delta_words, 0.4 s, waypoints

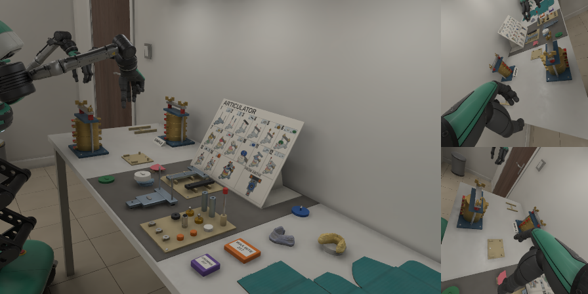R -316 249 1231, -1 100 1, -2 -1 100, 96, tips 15 -12 123, 23 104 125, 6 106 125, -10 40 66, -21 39 59. L -659 250 1697, 0 100 -1, -95 0 32, 36, tips 15 -21 124, 24 -72 125, 7 -73 125, -10 -40 66, -21 -39 59. Base. Camera 513, 2 31 95, 100 -6 0

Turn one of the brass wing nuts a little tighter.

done
